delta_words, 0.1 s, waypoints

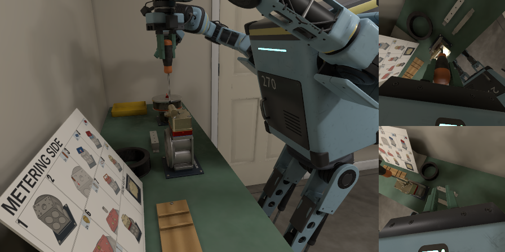R -123 63 1012, -46 76 -45, -70 0 71, 20. L -72 51 804, 0 100 1, 78 0 63, 29. Base. Camera 1276, -1 35 94, 100 3 0

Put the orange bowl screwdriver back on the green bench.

R down 1 tipaway 0 L away 2 ccw 29 close 18 B500500500
